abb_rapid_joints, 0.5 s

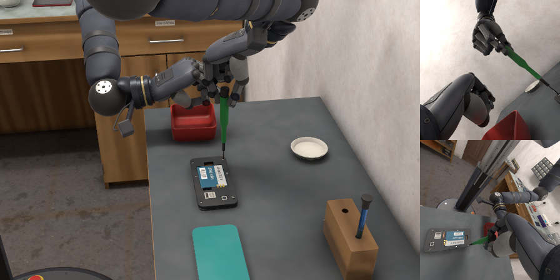R joints 70 14 -95 62 113 -85 -116, 476 -37 1020, 1 5 -100, -93 36 1, 1, tips 15 37 124, 16 61 125, 7 45 63, -10 43 56, -22 42 51. L joints 16 18 -82 80 -79 -88 106, 464 77 961, 83 26 -49, -51 2 -86, 0, tips 21 -44 81, 17 -48 124, 6 -44 74, -10 -40 66, -23 -38 60. Torso joints 920. Base. Camera 509 -868 1489, -6 83 -56, 100 7 -1
T_ROB_R: MoveAbsJ [70.2,14.2,-94.5,62.1,113.3,-84.9,-116.5], vmax, fine, tool0;
T_ROB_R: g_MoveTo 1.3;
T_ROB_R: Set_thumb [15.3,36.5,124.1];
T_ROB_R: Set_index [15.8,60.9,124.6];
T_ROB_R: Set_middle [6.7,44.7,63.1];
T_ROB_R: Set_ring [-9.8,43.1,56.1];
T_ROB_R: Set_little [-21.8,41.5,50.9];
T_ROB_L: MoveAbsJ [15.8,17.6,-81.7,79.8,-78.9,-87.9,106.0], vmax, fine, tool0;
T_ROB_L: g_MoveTo 0.0;
T_ROB_L: Set_thumb [21.1,-44.0,80.6];
T_ROB_L: Set_index [17.2,-47.9,124.4];
T_ROB_L: Set_middle [6.1,-43.7,74.1];
T_ROB_L: Set_ring [-10.2,-40.4,66.4];
T_ROB_L: Set_little [-22.6,-38.3,60.1];
Set_torso [920.2];
Set_base [0.0,0.0,0.0];

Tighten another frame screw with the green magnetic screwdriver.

T_ROB_R: MoveAbsJ [67.5,25.4,-92.3,76.1,112.2,-64.8,-89.9], vmax, fine, tool0;
T_ROB_R: g_MoveTo 0.0;
T_ROB_R: Set_thumb [18.5,55.4,117.2];
T_ROB_R: Set_index [18.5,43.5,118.2];
T_ROB_R: Set_middle [6.7,44.8,63.1];
T_ROB_R: Set_ring [-10.0,42.4,55.7];
T_ROB_R: Set_little [-21.2,40.8,51.5];
T_ROB_L: MoveAbsJ [15.8,17.6,-81.6,79.7,-78.8,-87.8,106.1], vmax, fine, tool0;
T_ROB_L: Set_thumb [21.1,-43.9,80.6];
T_ROB_L: Set_index [16.8,-47.8,125.0];
T_ROB_L: Set_middle [5.9,-43.9,74.8];
T_ROB_L: Set_ring [-9.9,-40.3,66.1];
T_ROB_L: Set_little [-22.6,-38.4,60.0];
Set_base [0.2,-0.1,0.0];
